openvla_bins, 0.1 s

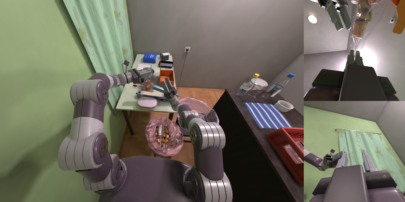R 94 -141 713, -44 -82 -36, 51 -56 65, 47. L -21 -186 661, 88 -32 35, -48 -65 59, 6. Base. Head 5 48. Camera 1504, 0 -67 -74

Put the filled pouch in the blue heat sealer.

122 126 130 129 123 130 127 128 128 128 128 128 128 18 128 128 128 128 128
